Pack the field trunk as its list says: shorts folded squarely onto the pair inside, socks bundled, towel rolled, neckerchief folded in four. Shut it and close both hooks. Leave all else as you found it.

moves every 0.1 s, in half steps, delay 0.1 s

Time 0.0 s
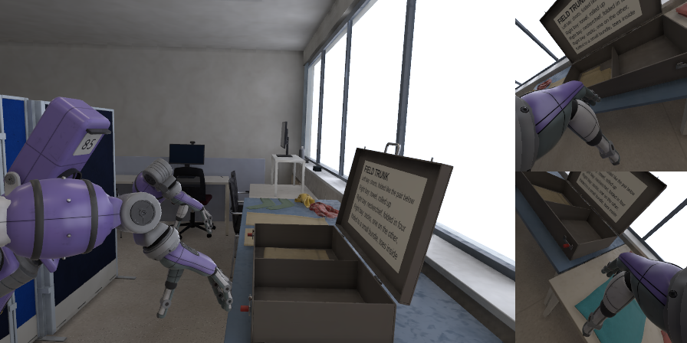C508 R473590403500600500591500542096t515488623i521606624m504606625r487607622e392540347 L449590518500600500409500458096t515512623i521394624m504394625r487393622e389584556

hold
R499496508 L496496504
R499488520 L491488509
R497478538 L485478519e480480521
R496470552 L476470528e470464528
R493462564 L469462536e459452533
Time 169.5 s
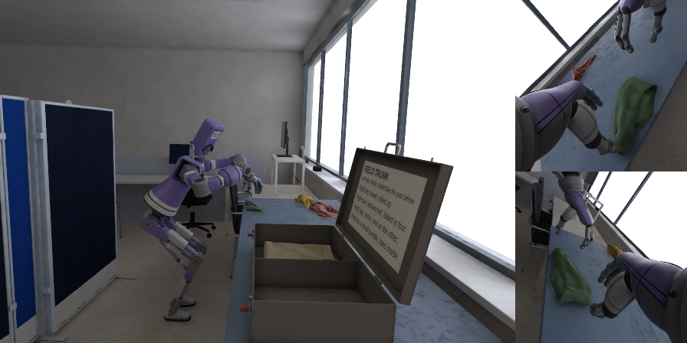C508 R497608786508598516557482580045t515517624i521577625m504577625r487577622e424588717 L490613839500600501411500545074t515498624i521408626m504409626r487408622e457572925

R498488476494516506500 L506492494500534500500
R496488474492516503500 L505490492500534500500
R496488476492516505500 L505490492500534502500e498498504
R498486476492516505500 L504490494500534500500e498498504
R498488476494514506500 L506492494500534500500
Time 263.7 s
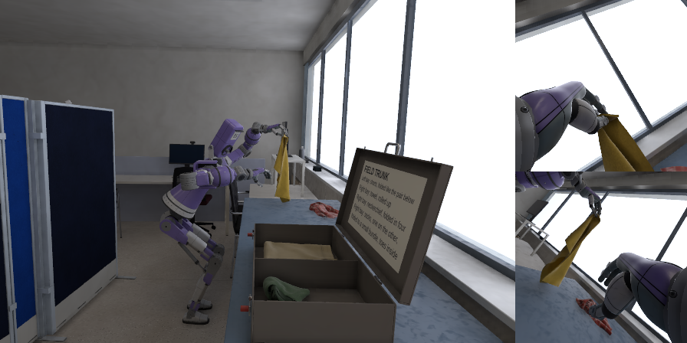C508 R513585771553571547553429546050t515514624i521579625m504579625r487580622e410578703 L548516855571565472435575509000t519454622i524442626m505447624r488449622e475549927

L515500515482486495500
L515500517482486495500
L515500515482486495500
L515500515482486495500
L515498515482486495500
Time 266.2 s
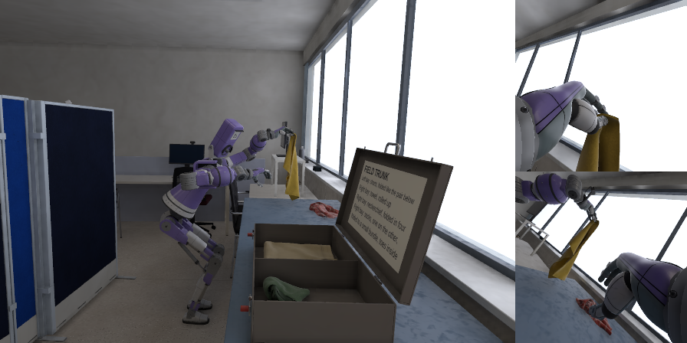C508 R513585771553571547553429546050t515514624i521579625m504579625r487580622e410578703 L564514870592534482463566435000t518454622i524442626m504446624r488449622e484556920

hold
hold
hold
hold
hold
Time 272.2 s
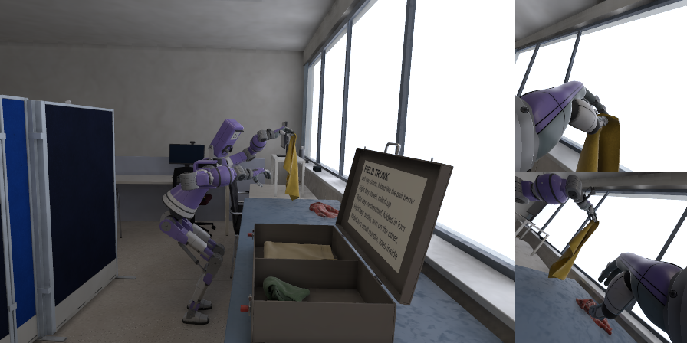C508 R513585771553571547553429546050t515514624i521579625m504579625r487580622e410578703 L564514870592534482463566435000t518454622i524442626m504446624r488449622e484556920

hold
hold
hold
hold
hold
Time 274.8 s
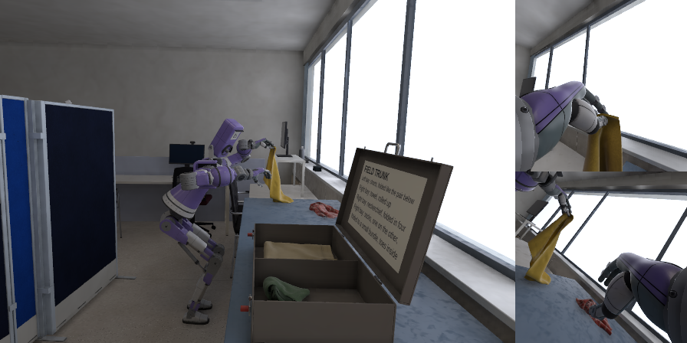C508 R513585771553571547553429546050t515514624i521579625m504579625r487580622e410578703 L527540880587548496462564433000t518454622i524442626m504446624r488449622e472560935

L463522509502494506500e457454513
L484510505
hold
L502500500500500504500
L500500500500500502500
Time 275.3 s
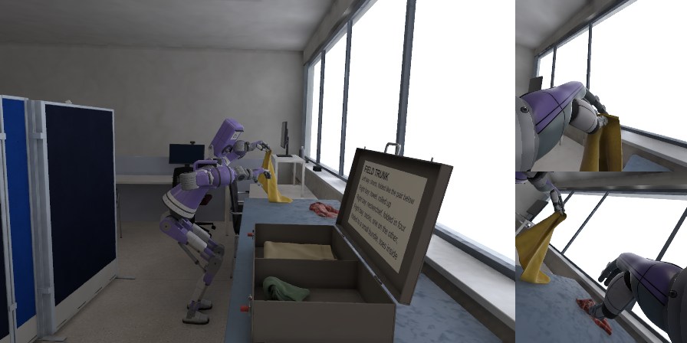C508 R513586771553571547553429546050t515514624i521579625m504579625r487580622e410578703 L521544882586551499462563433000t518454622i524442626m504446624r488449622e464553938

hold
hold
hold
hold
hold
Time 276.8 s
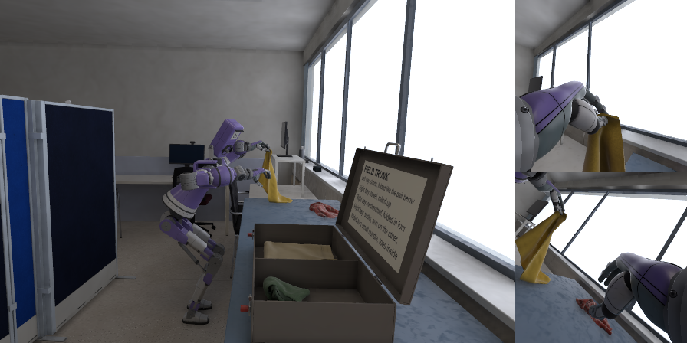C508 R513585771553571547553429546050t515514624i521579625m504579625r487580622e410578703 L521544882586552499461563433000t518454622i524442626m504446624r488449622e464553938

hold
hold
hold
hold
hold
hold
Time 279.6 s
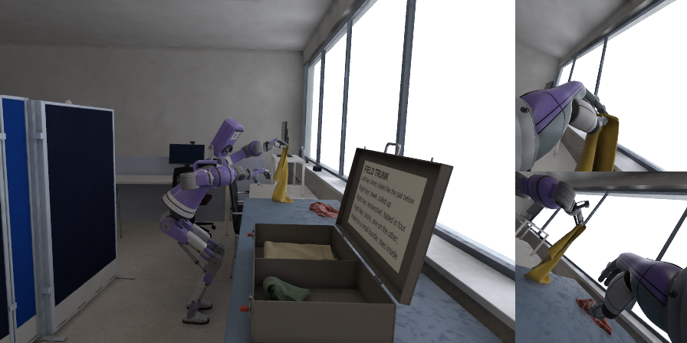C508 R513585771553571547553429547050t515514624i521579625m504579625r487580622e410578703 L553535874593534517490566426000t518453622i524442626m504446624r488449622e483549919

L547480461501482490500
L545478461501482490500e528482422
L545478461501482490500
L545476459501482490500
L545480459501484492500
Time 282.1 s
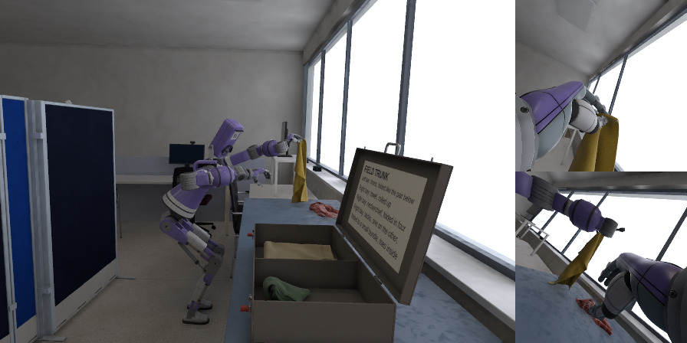C508 R513585771553571547553429546050t515514624i521579625m504579625r487580622e410578703 L577523854586518547525566429000t518453622i524442626m504445624r488449622e495547870

hold
hold
hold
hold
hold
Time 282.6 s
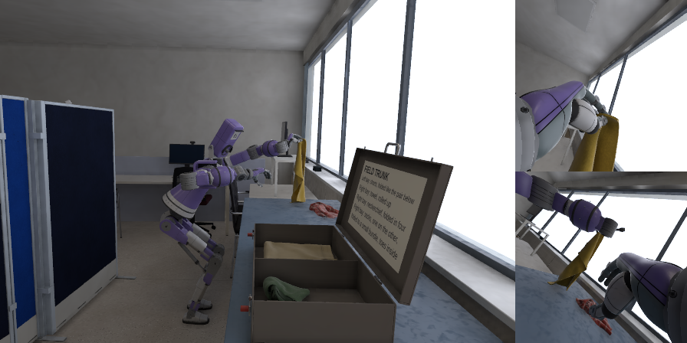C508 R513585771553571547553429546050t515514624i521579625m504579625r487580622e410578703 L577523854586518547525566429000t518453622i524442626m504445624r488449622e495547870

hold
hold
hold
hold
hold
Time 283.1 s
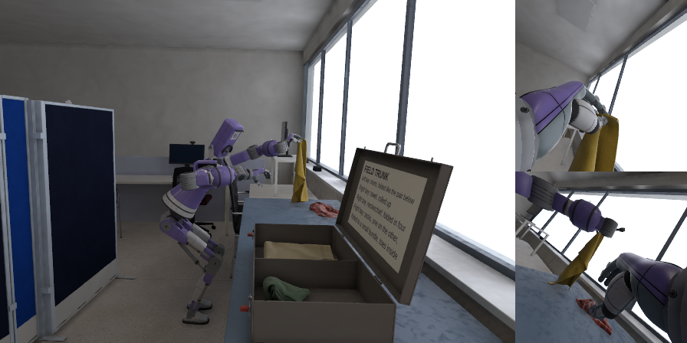C508 R513585771553571547553429546050t515514624i521579625m504579625r487580622e410578703 L577523854586518547525566429000t518453622i524442626m504445624r488449622e495547870

hold
hold
hold
hold
hold
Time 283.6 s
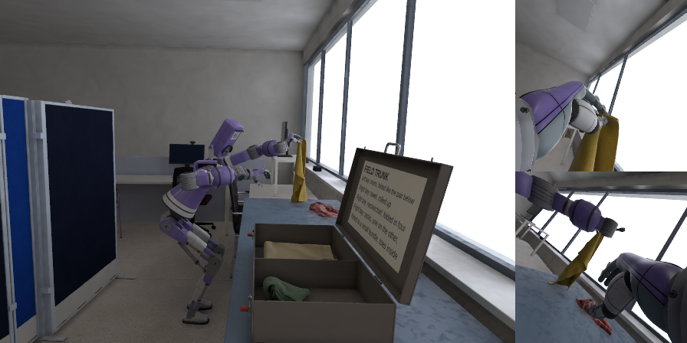C508 R513585771553571547553429546050t515514624i521579625m504579625r487580622e410578703 L577523854586518547525566429000t518453622i524442626m504445624r488449622e495547870

hold
hold
hold
hold
hold
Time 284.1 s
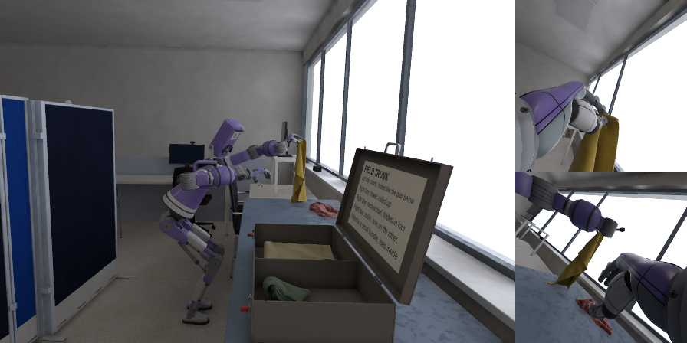C508 R513585771553571547553429546050t515514624i521579625m504579625r487580622e410578703 L577523854586518547525566429000t518453622i524442626m504445624r488449622e495547870

hold
hold
hold
hold
hold
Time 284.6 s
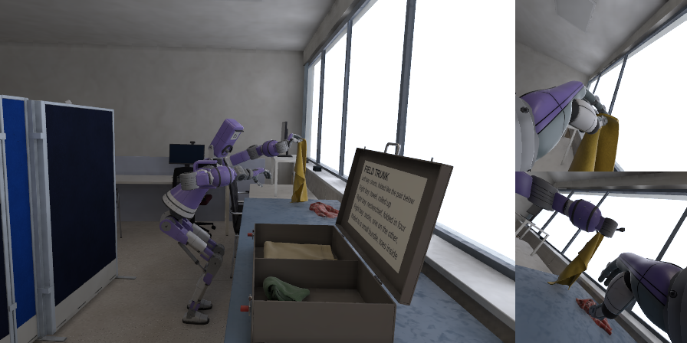C508 R513585771553571547553429546050t515514624i521579625m504579625r487580622e410578703 L577523854586518547525566429000t518453622i524442626m504445624r488449622e495547870

hold
hold
hold
hold
hold
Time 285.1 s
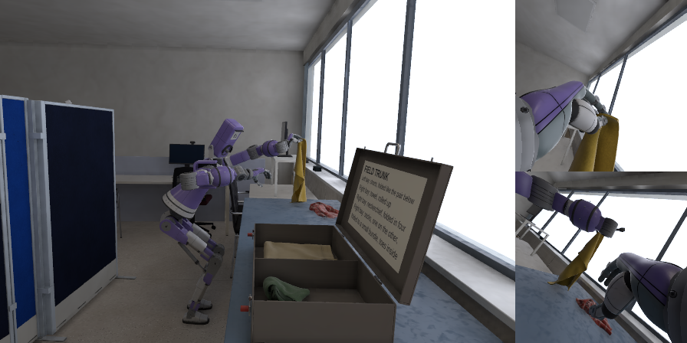C508 R513585771553571547553429546050t515514624i521579625m504579625r487580622e410578703 L577523854586518547525566429000t518453622i524442626m504445624r488449622e495547870

hold
hold
hold
hold
hold
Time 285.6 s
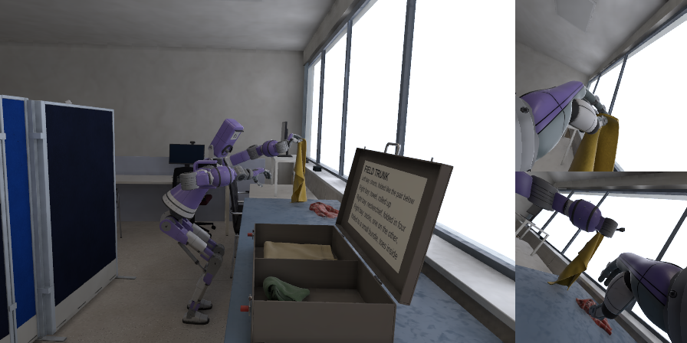C508 R513585771553571547553429546050t515514624i521579625m504579625r487580622e410578703 L577523854586518547525566429000t518453622i524442626m504445624r488449622e495547870

hold
hold
hold
hold
hold
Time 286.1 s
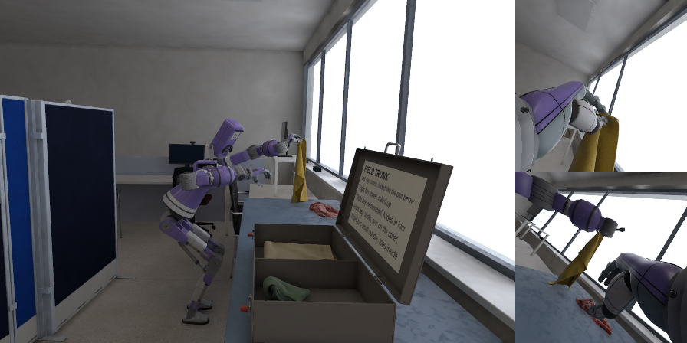C508 R513585771553571547553429546050t515514624i521579625m504579625r487580622e410578703 L577523854586518547525566429000t518453622i524442626m504445624r488449622e495547870

hold
hold
hold
hold
hold
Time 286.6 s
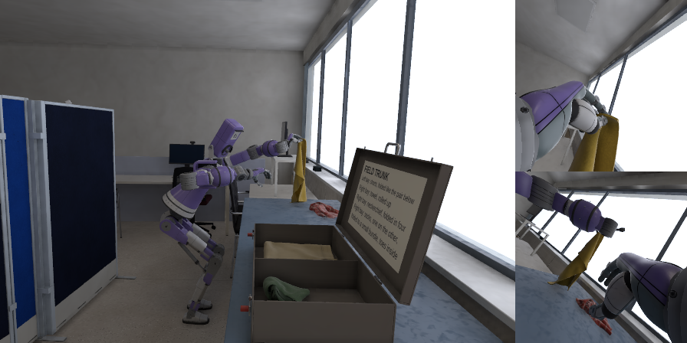C508 R513585771553571547553429546050t515514624i521579625m504579625r487580622e410578703 L577523854586518547525566429000t518453622i524442626m504445624r488449622e495547870

hold
hold
hold
hold
R500502500500500502500
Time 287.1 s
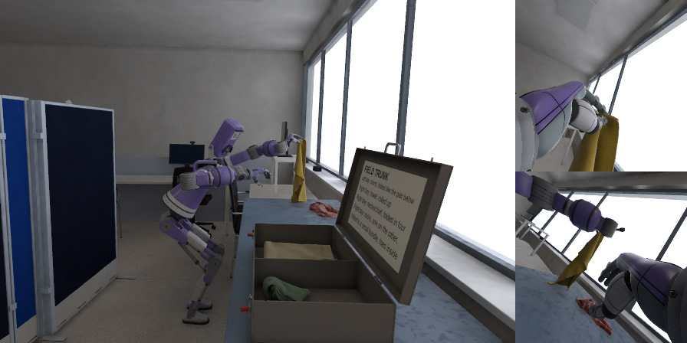C508 R513585771553571547553429546050t515514624i521579625m504579625r487580622e410578703 L577523854586518547525566429000t518453622i524442626m504445624r488449622e495547870

R502504502500500504500
R504506504502500506500
R506508506503500508500e512504497
R507512509503500510500e518504497
R509514511503500512500e524500498
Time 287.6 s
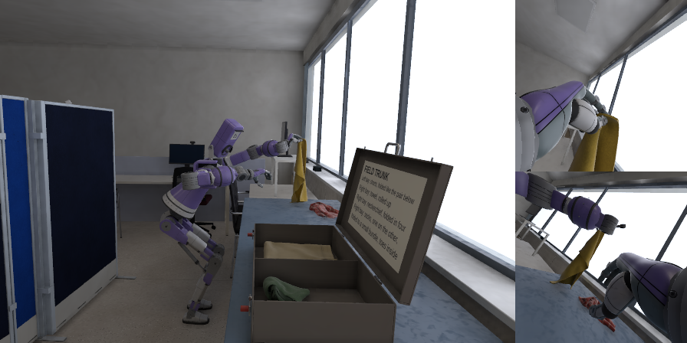C508 R513587772550573548557431545050t515514624i521579625m504579625r487580622e412577703 L577523854586518547525566429000t518453622i524442626m504445624r488449622e495547870

R511516513505502514500e522500496
R513516513505504516500e526502496
R515518513505504518500e530502496
R519520513507506519500e536500499
R521520516507508519500e536500499
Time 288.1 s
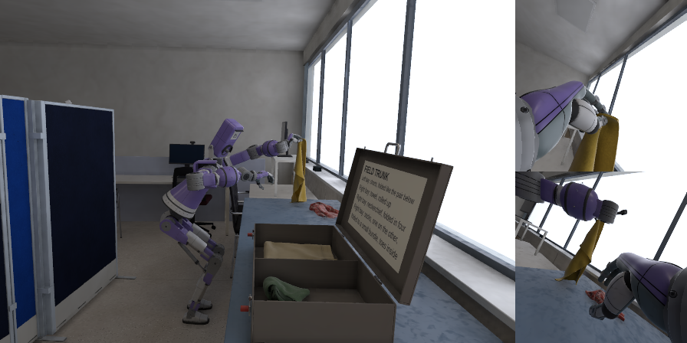C508 R516592776540577550567439541050t515514624i521579625m504579625r487580622e419578702 L577523854586518547525566429000t518453622i524442626m504445624r488449622e495547870

R523518518509510519500
R525516518511512519500
R529516518511514519500
R533514520511514519500
R534510523513516517500
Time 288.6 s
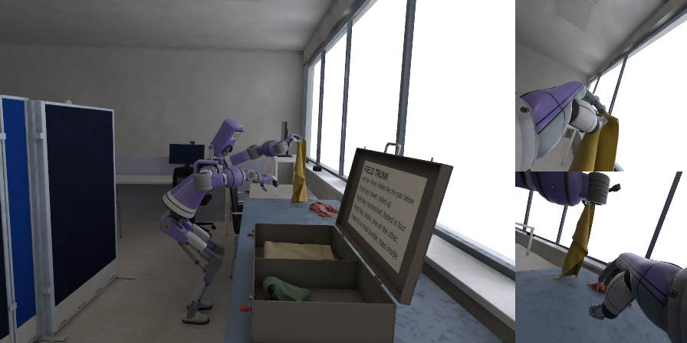C508 R523597781531579553581449529050t515514624i521579625m504579625r487580622e429578702 L577523854586518547525566429000t518453622i524442626m504445624r488449622e495547870

R534508523517518513500
R536504525517518511500
R538500527519518509500
R538496527522518506500e545498509 L500500500
R538492529522516502500e543498511
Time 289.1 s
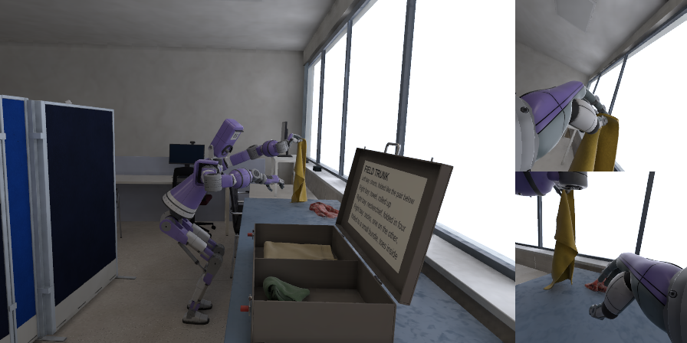C508 R533598787531573560589455508050t515514624i521579625m504579625r487580622e442579703 L577523854586518547525566429000t518453622i524442626m504445624r488449622e495547870

R538486531522516500500e547498513
R536484531522516498500e545504515
R534476531523514494500e541506515
R530472532525510490500e541502517
R523470536527508490500e539502517
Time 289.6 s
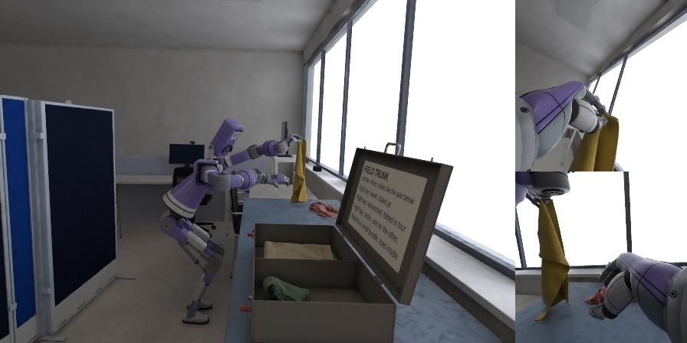C508 R543593796542559569588454487050t515514624i521579625m504579625r487580622e454579707 L577523854586518547525566429000t518453622i524442626m504445624r488449622e495547870

R519468536527504488500e535506517
R513464537527502488500e535504519
R507466537527498488500e531502516
R503466536527496490500e531502518
R500470532525494490500e525506516
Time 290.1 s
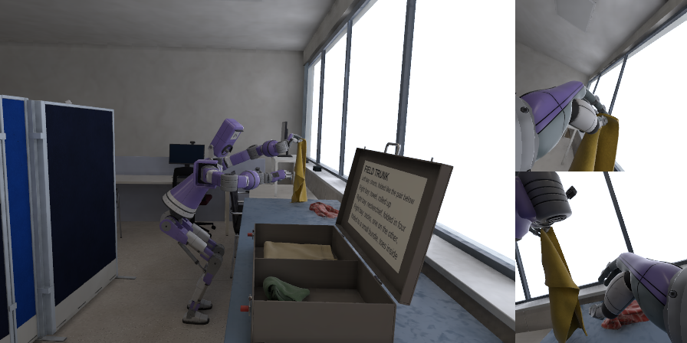C508 R547583806548536580582449474050t515514624i521579625m504579625r487580622e463579711 L577523854586518547525566429000t518453622i524442626m504445624r488449622e495547870

R496470530523494490500e521502512
R494474526519494491500e517502509
R494480524514494495500e515502509
R495484518512494495500e513502511
R495488514510494497500e508500505
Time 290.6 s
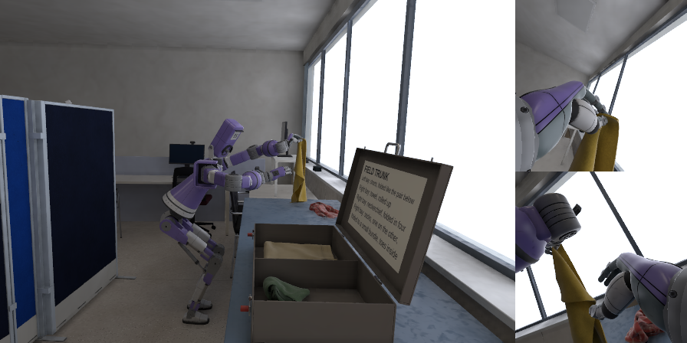C508 R546575813545518587580448469050t515514624i521579625m504579625r487580622e469580714 L577523854586518547525566429000t518453622i524442626m504445624r488449622e495547870

R495494508506496498500
R498496504
hold
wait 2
R500502498
R500508498500502500500t500494500i500506500m500506500r500506500 L500506500
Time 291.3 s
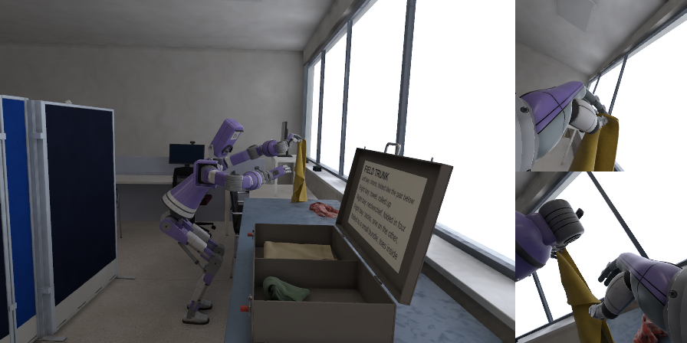C508 R545574815543514589580448469050t515514624i521579625m504579625r487580622e470580715 L577523854586518547525566429000t518453622i524442626m504445624r488449622e495547870

R502516496498504500500t500490500i500510500m500510500r500510500 L500514500
R502526496498506500500e498522498 L500522500500502500500
R502534494498506502500e496534500 L500528500498502500500e501504512
R503540492496508502500e496540502 L500534500498502500500
R505542490496508502500e496538504 L500536500498502502500
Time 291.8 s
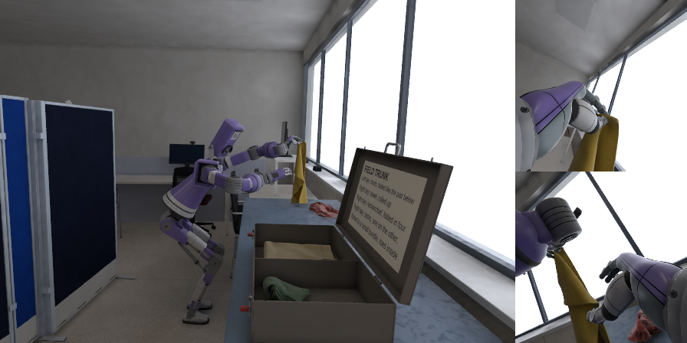C508 R546579814547516587579448467068t515505624i521589625m504589625r487590622e469584715 L577528854587518546524565428000t518453622i524442626m504445624r488449622e496549872

R505546492496510502500e496536502 L500542502496502502500
R505544492496510500500e496536504 L500538500496504502500
R503540492498508500500e494536504 L500534500
R502534494498506502500e494534504 L500528500498502500500
R502524496498506502500e496526504 L500520500
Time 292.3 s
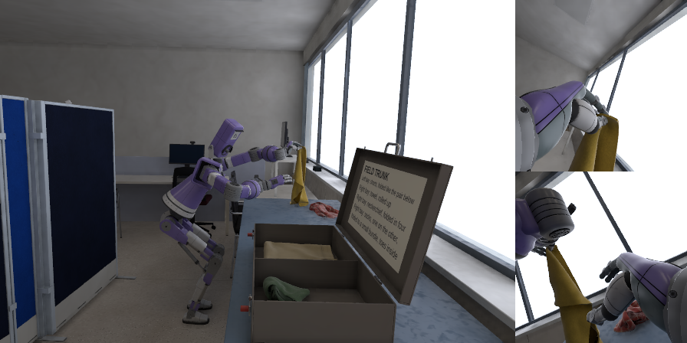C508 R547591811553519582577448462069t515505624i521589625m504589625r487590622e468594716 L577538854588520543522564426000t518453622i524442626m504445624r488449622e497552875

R502518496e496518504 L500514500
hold
hold
R500500500
hold
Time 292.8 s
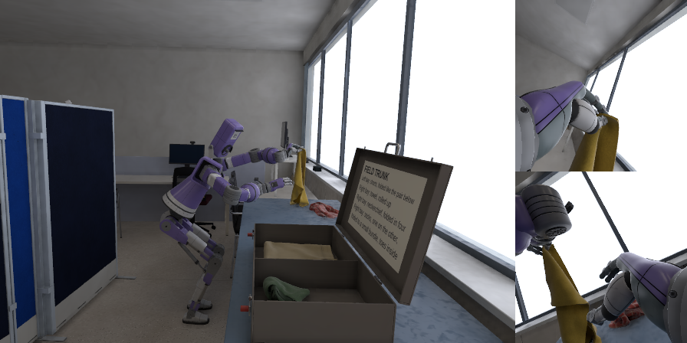C508 R548595811555520581576448461069t515505624i521589625m504589625r487590622e467598717 L577541854588520543522563426000t518453622i524442626m504445624r488449622e498554876

hold
hold
hold
B499500500
B491500500
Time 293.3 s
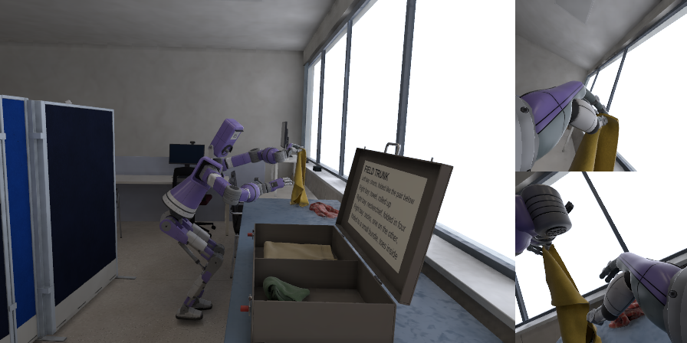C508 R548595811555520581576448461069t515505624i521589625m504589625r487590622e467598717 L577541854588520543521563426000t518453622i524442626m504445624r488449622e498554876

L498500500 B477499500
B461498500
B450498500
B446498499
B448498499
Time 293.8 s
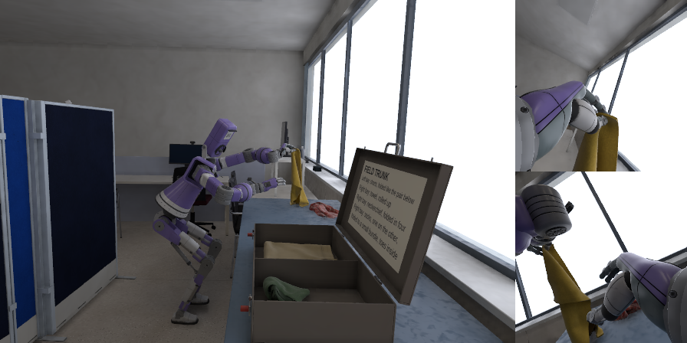C508 R533594810555520581576448461069t515505624i521589625m504589625r487590622e453598716 L563541853588520543522563426000t518453622i524442626m504445624r488449622e484554875

B458498500
B473499500
B489500500
hold
hold
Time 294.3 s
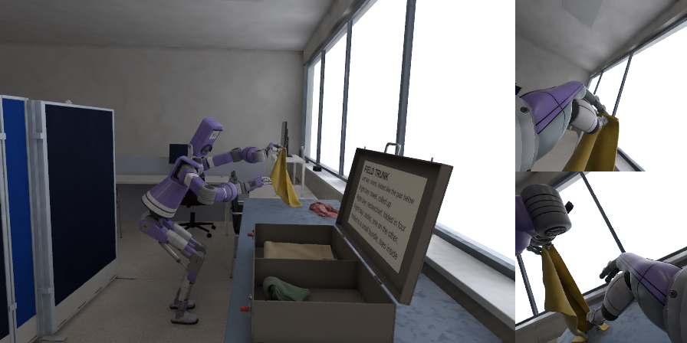C508 R513594808556520581576448461069t515505624i521589625m504589625r487590622e434598714 L543540852588520542522563426000t518453622i524442626m504445624r488449622e465554874

hold
hold
hold
hold
hold
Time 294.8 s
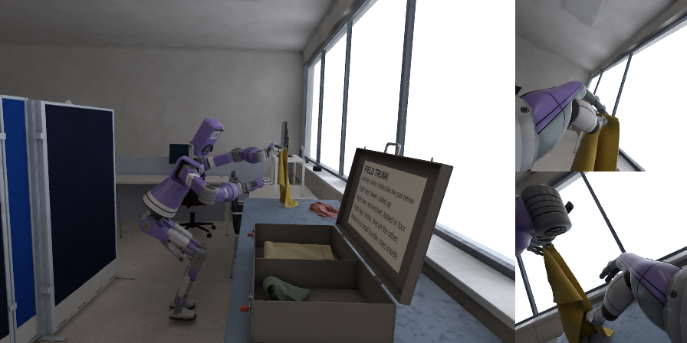C508 R515594808555520581576448461069t515505624i521589625m504589625r487590622e434598715 L545541852588520542521563425000t518453622i524442626m504445624r488449622e465554874

hold
hold
hold
hold
hold
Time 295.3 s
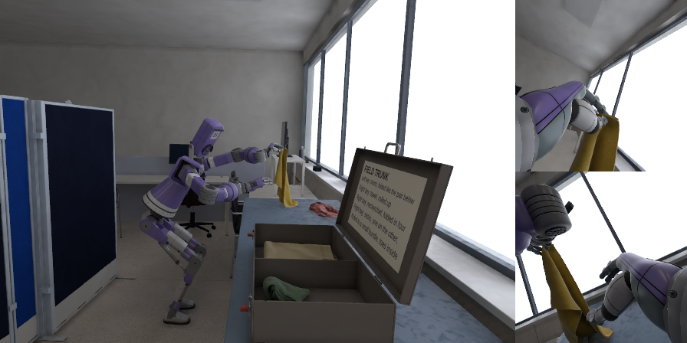C508 R515595808555520581576448461069t515505624i521589625m504589625r487590622e434598715 L545541852588520542521563426000t518453622i524442626m504445624r488449622e465554874

hold
hold
hold
hold
hold
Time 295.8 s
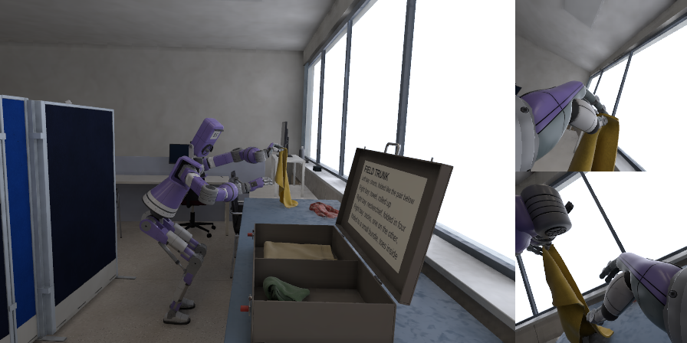C508 R515595808555520581576448461069t515505624i521589625m504589625r487590622e434598715 L545541852588520542521563426000t518453622i524442626m504445624r488449622e465554874

hold
hold
hold
hold
hold
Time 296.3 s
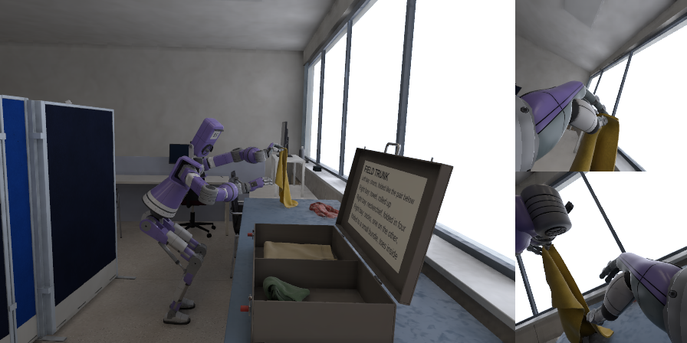C508 R515595808555520581576448461069t515505624i521589625m504589625r487590622e434598715 L545541852588520542521563426000t518453622i524442626m504445624r488449622e465554874

hold
hold
hold
hold
hold
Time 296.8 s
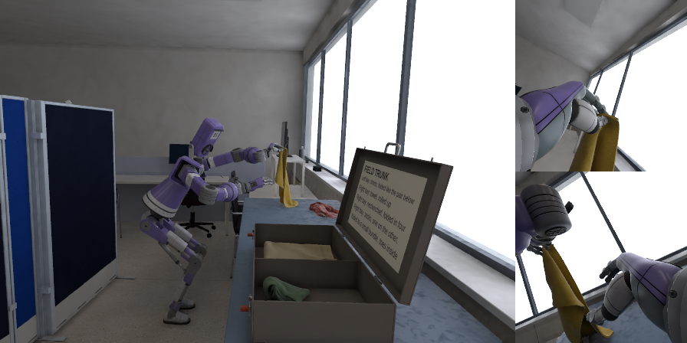C508 R515595808555520581576448461069t515505624i521589625m504589625r487590622e434598715 L545541852588520542521563426000t518453622i524442626m504445624r488449622e465554874

hold
hold
hold
hold
hold
